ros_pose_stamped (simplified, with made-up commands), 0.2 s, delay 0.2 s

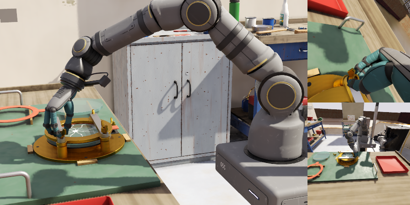R 562 -183 91, 0 0 -100, 88 48 0, 9, tips 14 28 104, 18 49 105, 3 50 106. Base. Camera 636 885 476, -27 -92 -29, -96 29 -1
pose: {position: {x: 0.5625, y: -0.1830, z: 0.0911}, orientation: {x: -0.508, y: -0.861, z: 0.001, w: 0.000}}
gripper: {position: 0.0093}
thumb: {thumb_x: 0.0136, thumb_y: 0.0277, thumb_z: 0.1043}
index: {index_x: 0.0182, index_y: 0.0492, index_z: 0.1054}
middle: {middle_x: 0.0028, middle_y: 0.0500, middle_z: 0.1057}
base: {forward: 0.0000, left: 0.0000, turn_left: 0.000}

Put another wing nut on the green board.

pose: {position: {x: 0.5616, y: -0.1827, z: 0.0938}, orientation: {x: -0.357, y: -0.934, z: -0.001, w: -0.002}}
gripper: {position: 0.0000}
thumb: {thumb_x: 0.0136, thumb_y: 0.0377, thumb_z: 0.1013}
index: {index_x: 0.0172, index_y: 0.0423, index_z: 0.1025}
middle: {middle_x: 0.0036, middle_y: 0.0442, middle_z: 0.1030}
